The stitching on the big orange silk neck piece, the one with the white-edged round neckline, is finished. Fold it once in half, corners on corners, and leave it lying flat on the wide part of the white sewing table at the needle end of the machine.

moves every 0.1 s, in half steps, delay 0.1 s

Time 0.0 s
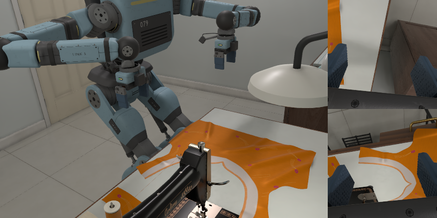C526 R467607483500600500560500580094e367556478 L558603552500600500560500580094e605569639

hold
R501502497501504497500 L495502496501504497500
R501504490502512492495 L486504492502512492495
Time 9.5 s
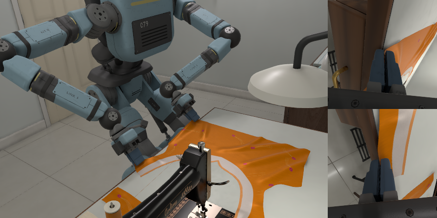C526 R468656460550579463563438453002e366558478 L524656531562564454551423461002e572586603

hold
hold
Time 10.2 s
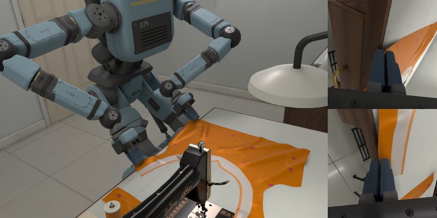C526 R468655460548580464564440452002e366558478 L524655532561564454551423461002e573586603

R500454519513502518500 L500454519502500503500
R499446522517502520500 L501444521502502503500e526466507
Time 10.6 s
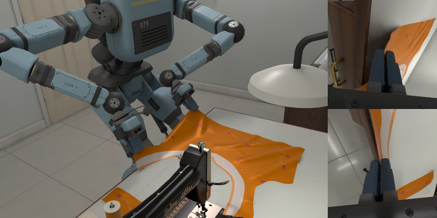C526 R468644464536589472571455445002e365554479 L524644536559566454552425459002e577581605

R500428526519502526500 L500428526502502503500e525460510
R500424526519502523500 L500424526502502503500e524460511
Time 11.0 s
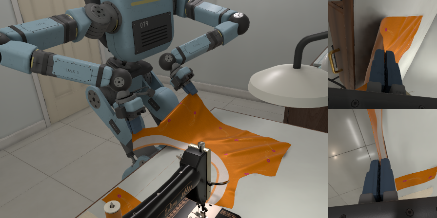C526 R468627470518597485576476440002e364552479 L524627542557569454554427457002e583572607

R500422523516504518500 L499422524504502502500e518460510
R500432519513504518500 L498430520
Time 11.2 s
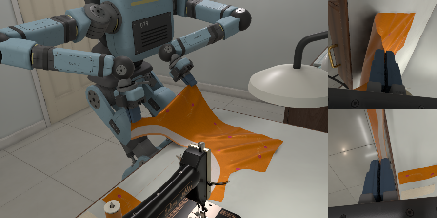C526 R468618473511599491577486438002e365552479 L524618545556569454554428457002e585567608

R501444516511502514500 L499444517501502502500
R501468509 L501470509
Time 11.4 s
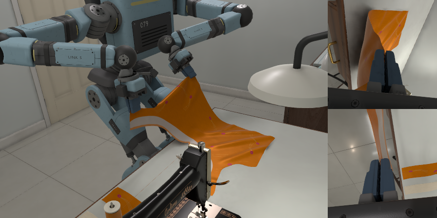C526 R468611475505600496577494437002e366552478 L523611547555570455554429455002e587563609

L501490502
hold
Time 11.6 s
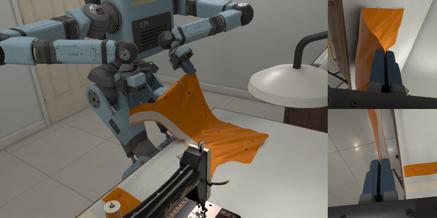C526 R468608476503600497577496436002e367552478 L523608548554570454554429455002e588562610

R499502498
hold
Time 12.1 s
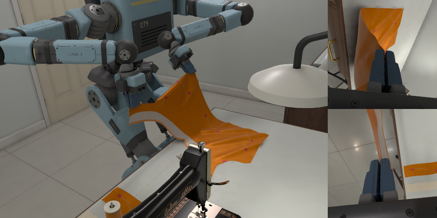C526 R468609476503600497577496436002e367552478 L523608548555570454554429455002e588562610

hold
hold
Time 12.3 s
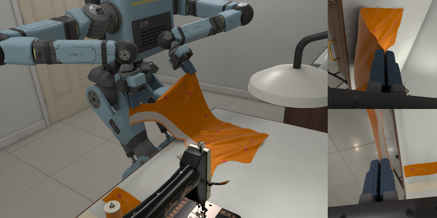C526 R468609476503600498577496436002e367553478 L523608547555570454554429455002e588562610

hold
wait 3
R510500489 L515494486
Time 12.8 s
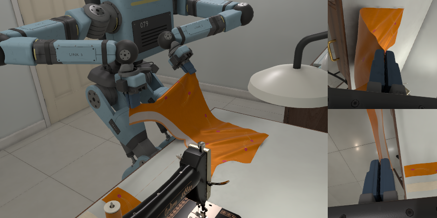C526 R468609476503600498577497436002e367553478 L523608547555570454554429455002e588562610

R521500480501502502500 L533488470501502502500
R534500467502506503500 L552486451499506503500
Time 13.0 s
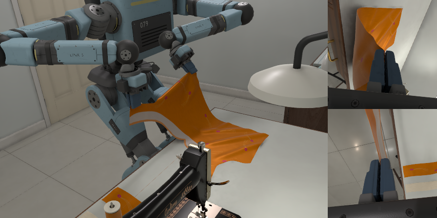C526 R469609474503600498577497436002e368553477 L525607545555570454554429455002e588561611

R544500456502506503500 L567488437499508503500e523478526
R549500450502506503500 L573492431499510503500e524480527
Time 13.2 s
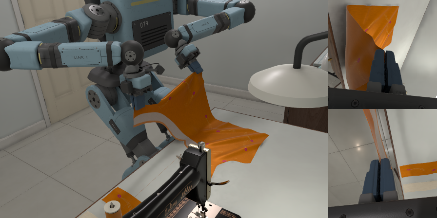C526 R473608470501600499575498434002e371556475 L532606539553571453554429454002e591559613

R550504448502506503500 L573498431499508503500e519490523
R554514447 L570512435503506508500e514502519
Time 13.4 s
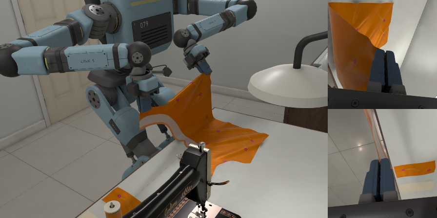C526 R479609465500600500574500433002e377561472 L540605532550571451553430452002e593557616

R558528445 L570528438505504511500e507512512
R556546446 L566544440506502513500
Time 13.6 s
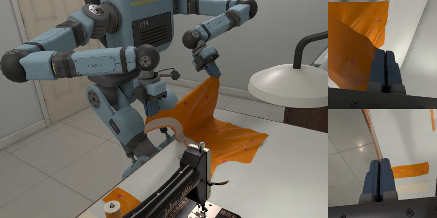C526 R485611459499600500573501432002e384565470 L548607525547574451554432450002e595557618

R555558449 L561554443507502512500
R552566451e557536490 L556560446508502514500
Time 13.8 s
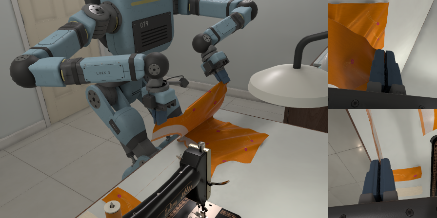C526 R491616453499600500573501432002e391569468 L555612518543577453557436448002e595559618

R549570453e554530492 L553566448510502515500
R543574459 L549568453514500519500
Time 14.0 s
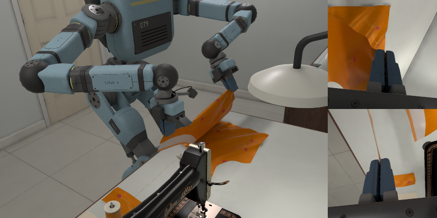C526 R497623448499600501573501432002e397574467 L561619512539581456560441446002e594563618

R537578465 L545570458519500523500
R534582467 L541574460522500524500
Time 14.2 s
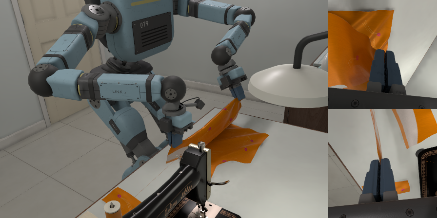C526 R501631443499600500573501432002e403577466 L567626507532586461564450442002e592567616

R535576466 L540576461519500523500
R541564460 L541576460513500518500
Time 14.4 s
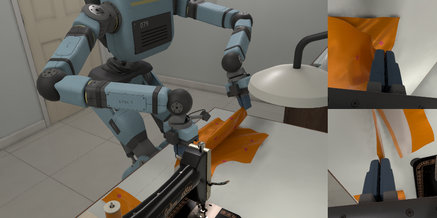C526 R505640440499600500573501432002e409581467 L571634503524592468568460439002e589572613

R547550454 L543574459506500510500
R546542457 L539568464e452528464
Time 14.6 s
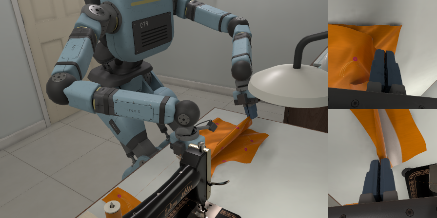C526 R510647435499600501573501432002e415585467 L576642499519594472570467437002e584577610

R539538464 L530556469
R528532473 L521540477499500498500
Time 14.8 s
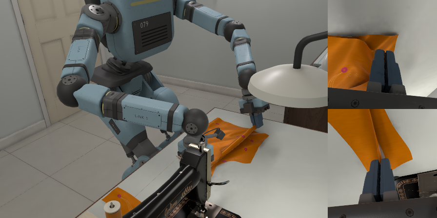C526 R515651431499600501573501432002e422588468 L581649495518594472571468437002e578580606

R517526482 L512528485
R508516490
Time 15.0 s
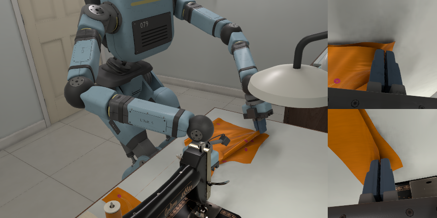C526 R518654428499600500573501432002e428590468 L583653493518594472570467437002e574582603

L499504498
hold
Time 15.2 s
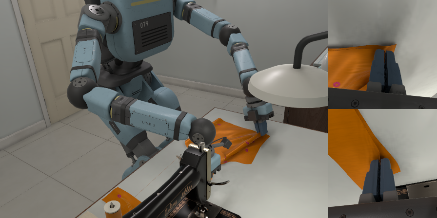C526 R518656427499600500573500432002e430591469 L583654492519594472570467437002e572583602

hold
L500500500
R500500500500500500528 L500500500500500500528
hold
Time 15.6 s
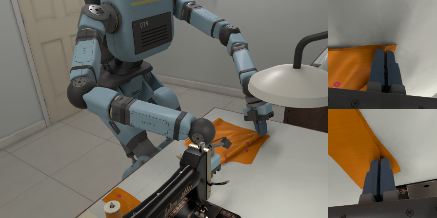C526 R518656427499600500573500432002e429591469 L583654492519594472570467437002e572584602

hold
hold
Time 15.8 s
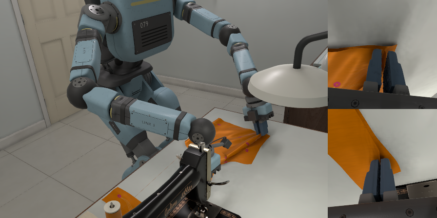C526 R518656427500600500573500432003e429591469 L583654492519594472570467437018e572584602

hold
hold
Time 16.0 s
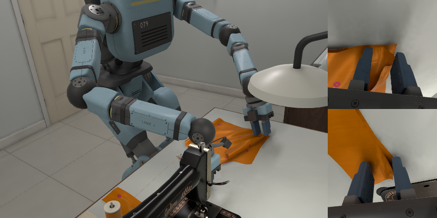C526 R518656427500600500573500432030e429591469 L583654492519594472570467437030e572584602

R502500499 L502498499
R512498493 L506494491498502501500
R522494486e528492499 L513490483
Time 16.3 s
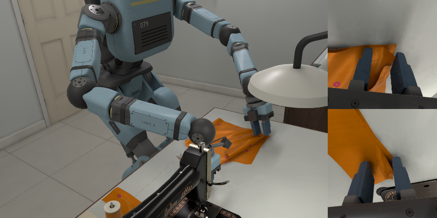C526 R518656427499600500573500432030e430591469 L583654492519594472570467437030e572583602

R525486491 L519486481
R525480503 L518478484
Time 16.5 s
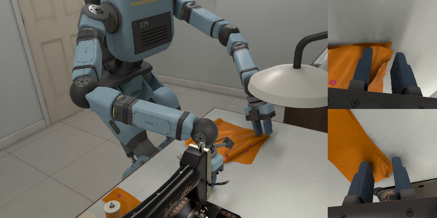C526 R521655426499600500573500432030e433590469 L584653490518594471570467437030e570583600

R524472535 L507456500
R520466566 L494436520
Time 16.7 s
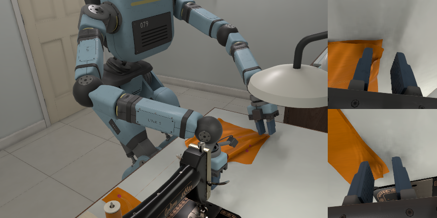C526 R523653426499600500573500432030e435589469 L586651488518594471570467437030e569582598

R511476590 L482426539503500501500
R502494602 L471426551507500503500e565458544
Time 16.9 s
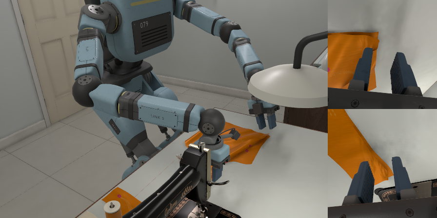C526 R526649433499600500573500432030e433589469 L586644490518594471570467437030e574579602

R493504603502500499500 L464434560508500505500e562460551
R488504602 L461444569508500505500e558466551
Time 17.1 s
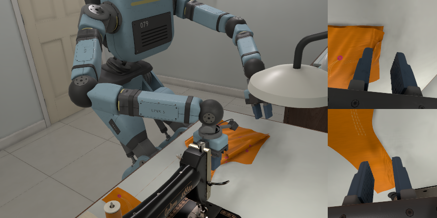C526 R526648444500600499573500432030e430590469 L583636496517595473570469436030e582574607

R488506602e475506501 L456454577508500505500e552474553
R495508602e486508504 L454462578508500505500e545480550
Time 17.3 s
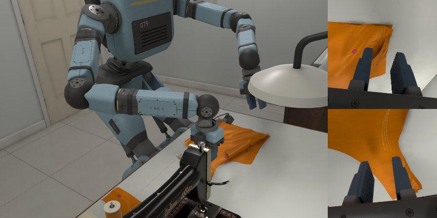C526 R525649455500600500573500432030e426591469 L579629503516595475571471435030e588570612

R509512594e507516507 L462476564506500506500e533488541
R525518586e525522510 L472486546505500504500
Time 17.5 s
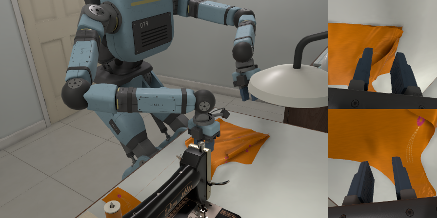C526 R524649466500600500573500432030e425592469 L574625511515596477571474435030e593568618

R543528558 L485496526
R556534526 L494500509
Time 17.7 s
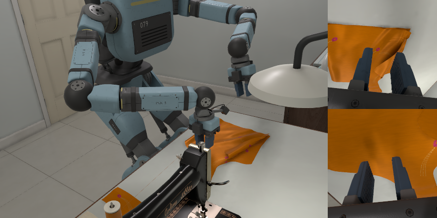C526 R527651476500600500573500432030e427594470 L570623517513597478572476435030e596567621

R559524492
R553508467
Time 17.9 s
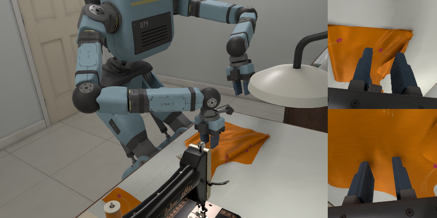C526 R533655479500600500573500432030e433597472 L570623518513597479572476434030e596567622

R550498452
R552498451
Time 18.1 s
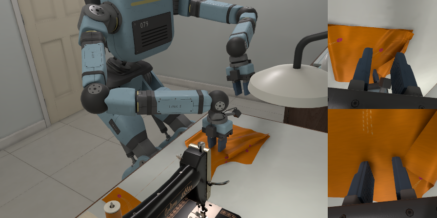C526 R538656475500600500573500432030e439598473 L570623518513597479572476434030e596567622

R554500450
R554500447e560486510
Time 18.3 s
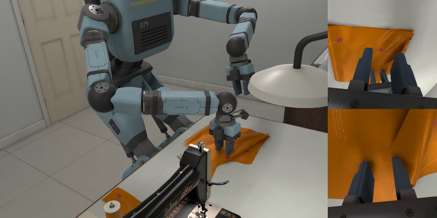C526 R544656470500600501573501432030e445598474 L570623518513597479572476434030e596567622

R555500445
R557498444
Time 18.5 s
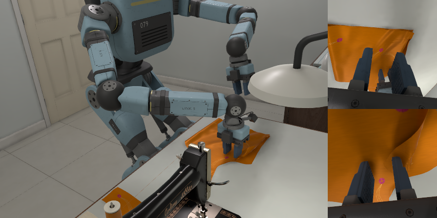C526 R550656464500600501573501432030e452597476 L570623518513597479572476434030e596567622

R555500449
R552500451
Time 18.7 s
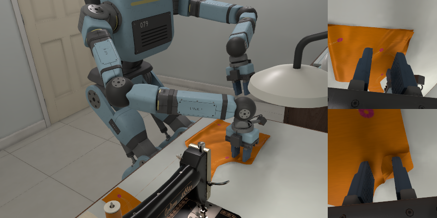C526 R556656458500600501573501432030e460595478 L570623518513597479572476434030e596567622

R545500458
R534502467
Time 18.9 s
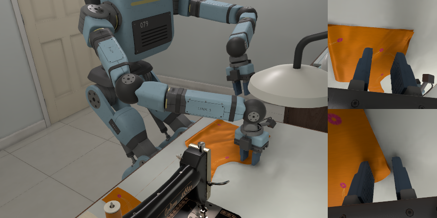C526 R562656453500600501573501432030e468594481 L570623518513597479572476434030e596567622

R519500481
R506500494
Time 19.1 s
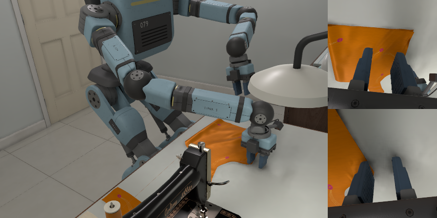C526 R566656449500600501573501432030e474592483 L570623518513597479572476434030e596567622

L500500500
hold
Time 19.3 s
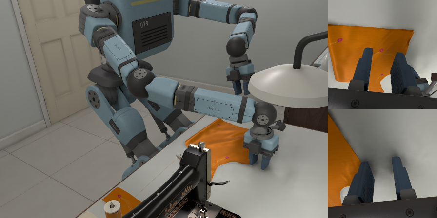C526 R567656448500600500573500432030e475592484 L570623518513597479572476434030e596567622

R498496501
R491474501
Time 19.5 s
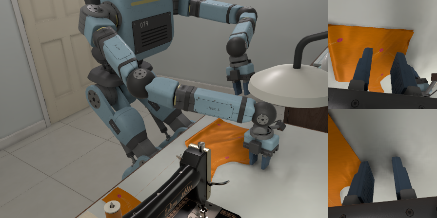C526 R567656449500600500573500432030e475592484 L570623518513597479572476434030e596567622

R478450499
R458432498499502498500e438480456
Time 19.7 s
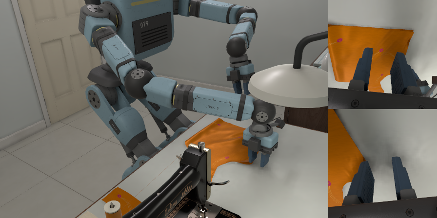C526 R566652449500600500573500432030e473591483 L570623518513597479572476434030e596567622

R442428498e420476451
R428434498
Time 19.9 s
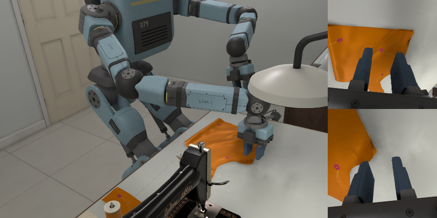C526 R560645448501600499573499431030e467589478 L570623518513597479572476434030e596567622

R418444497
R412452496 L500500500
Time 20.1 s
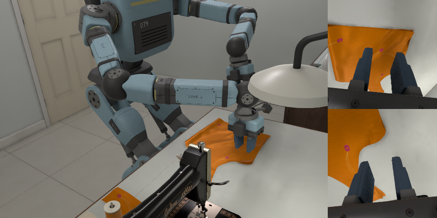C526 R552638448501600499573499431030e457587473 L570623518513597479572476434030e596567622

R409458493
R406466493
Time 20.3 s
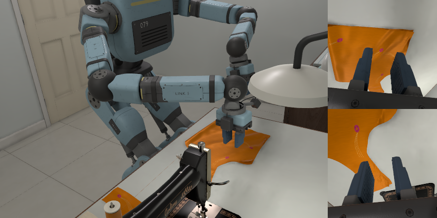C526 R543632448501600499573499431030e447586470 L570623518513597479572476434030e596567622

R404472494
R403478492e404476486
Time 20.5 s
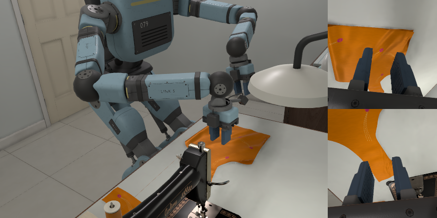C526 R532629447501600499573499431030e436585467 L570623518513597479572476434030e596567622

R401484493
R400488491501500502500
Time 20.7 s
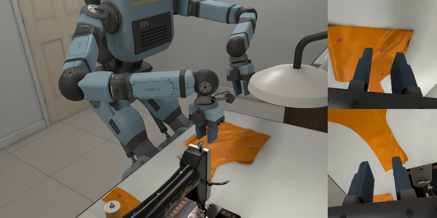C526 R522627446501600499573499431030e426582466 L570623518513597479572476434030e596567622

R403492492
R420496493
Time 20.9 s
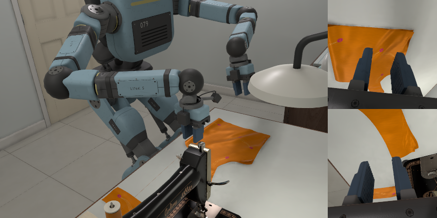C526 R511625445501600499573499431030e415580465 L570623518513597479572476434030e596567622

R443500495
R472500496
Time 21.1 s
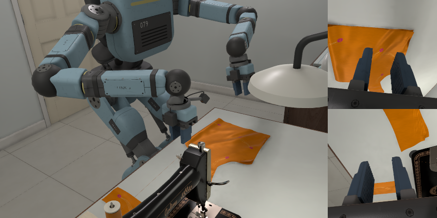C526 R503625445501600499573499431030e406577466 L570623518513597479572476434030e596567622

hold
R500502500
